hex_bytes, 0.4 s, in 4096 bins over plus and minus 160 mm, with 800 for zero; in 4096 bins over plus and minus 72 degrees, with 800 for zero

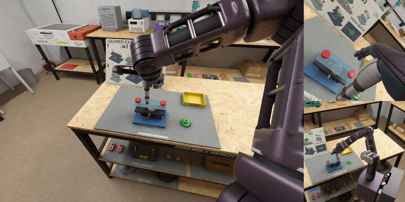R -7 276 356, 0 100 0, 18 0 98, 81, tips 13 -10 103, 20 89 104, 5 90 105, -9 33 61, -17 32 60. Base. Head -24 42. Camera 492, 0 67 75, 100 0 0

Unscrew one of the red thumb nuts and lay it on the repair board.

85D84781E80180181C27C80389680C7FF73F80D7FF7668008028007F38037FA801800800800800800
